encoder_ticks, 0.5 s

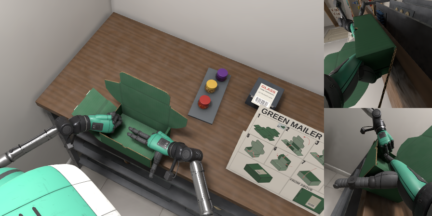R joints 37 24 -44 88 83 -57 -57, 471 34 11, 4 35 -93, 11 93 36, 96, tips 100 -14 82, 27 146 94, 4 156 100, -9 30 90, -18 32 82. L joints 2 49 -15 111 75 -27 -102, 521 211 42, 86 2 -50, -3 100 -1, 0, tips 12 -39 124, 25 -50 126, 7 -51 124, -10 -43 56, -22 -41 51. Torso joints 270. Base. Camera 38 -180 1124, 48 19 -85, 45 -89 5
2466,2323,1548,3046,2996,1400,1403,96,100,-14,82,27,146,94,4,156,100,-9,30,90,-18,32,82,2074,2611,1872,3314,2902,1745,888,0,12,-39,124,25,-50,126,7,-51,124,-10,-43,56,-22,-41,51,270,0,0,2048

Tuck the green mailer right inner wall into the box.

2543,2337,1469,3054,2885,1340,1558,96,102,-12,81,27,146,94,4,157,98,-9,24,80,-15,28,74,2067,2602,1862,3294,2937,1774,816,0,19,-67,110,19,-34,118,5,-41,118,-11,-43,56,-22,-41,51,270,0,0,2048
